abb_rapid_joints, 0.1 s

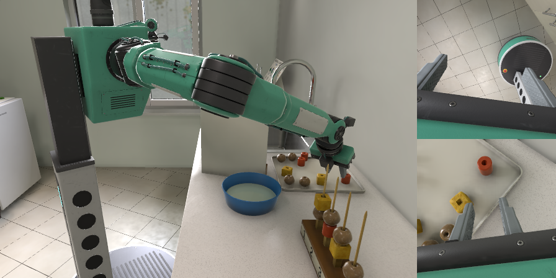R joints 103 91 -126 95 -85 33 -11, 542 -623 989, 56 11 -82, 19 -98 0, 36. L joints 127 87 -112 111 98 -104 25, 443 513 1217, 0 0 -100, 0 -100 0, 110. Torso joints 756. Base. Camera -229 -1082 1409, 51 78 -36, 84 -55 -1
T_ROB_R: MoveAbsJ [102.6,90.8,-125.7,94.6,-85.3,32.6,-11.1], vmax, fine, tool0;
T_ROB_R: g_MoveTo 36.2;
T_ROB_L: MoveAbsJ [127.3,86.8,-111.6,111.4,97.7,-103.9,25.2], vmax, fine, tool0;
T_ROB_L: g_MoveTo 110.0;
Set_torso [756.2];
Set_base [0.0,0.0,0.0];

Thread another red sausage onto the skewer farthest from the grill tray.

T_ROB_R: MoveAbsJ [98.9,81.3,-125.2,86.2,-76.2,29.4,-16.9], vmax, fine, tool0;
T_ROB_L: MoveAbsJ [127.4,87.0,-111.5,111.5,97.7,-104.0,25.2], vmax, fine, tool0;
Set_base [0.1,0.0,0.0];
